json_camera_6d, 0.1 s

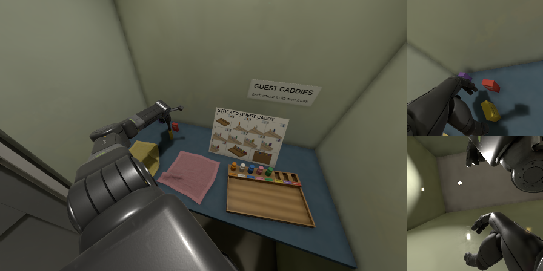R 364 254 86, 68 -73 -2, -54 -49 -68, 50, tips 15 14 124, 24 79 125, 6 80 125, -10 40 66, -22 39 59. L -237 -70 923, 0 73 68, 30 65 -70, 74, tips 15 -2 125, 24 -91 126, 6 -91 125, -10 -40 66, -21 -39 60. Base. Head 48 43. Camera 687, 0 -74 -68
{"right": {"position": [0.364, 0.254, 0.086], "rotation": [-0.491, -0.478, 0.728, -0.540, -0.489, -0.685], "gripper": 0.050, "thumb": [0.015, 0.014, 0.124], "index": [0.024, 0.079, 0.125], "middle": [0.006, 0.080, 0.125], "ring": [-0.010, 0.040, 0.066], "little": [-0.022, 0.039, 0.059]}, "left": {"position": [-0.237, -0.070, 0.923], "rotation": [0.953, -0.203, 0.224, 0.302, 0.648, -0.699], "gripper": 0.074, "thumb": [0.015, -0.002, 0.125], "index": [0.024, -0.091, 0.126], "middle": [0.006, -0.091, 0.125], "ring": [-0.010, -0.040, 0.066], "little": [-0.021, -0.039, 0.060]}, "base": [0.000, 0.000, 0.000], "head": [0.837, 0.744]}

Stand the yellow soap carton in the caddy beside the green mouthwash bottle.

{"right": {"position": [0.364, 0.254, 0.087], "rotation": [-0.491, -0.478, 0.729, -0.539, -0.490, -0.685], "gripper": 0.050, "thumb": [0.015, 0.014, 0.124], "index": [0.023, 0.079, 0.125], "middle": [0.006, 0.080, 0.125], "ring": [-0.010, 0.040, 0.066], "little": [-0.021, 0.039, 0.059]}, "left": {"position": [-0.237, -0.062, 0.928], "rotation": [0.953, -0.203, 0.224, 0.302, 0.649, -0.699], "gripper": 0.068, "thumb": [0.015, -0.005, 0.125], "index": [0.024, -0.087, 0.126], "middle": [0.006, -0.086, 0.125], "ring": [-0.010, -0.040, 0.066], "little": [-0.021, -0.039, 0.059]}, "base": [0.000, 0.000, 0.000], "head": [0.836, 0.744]}
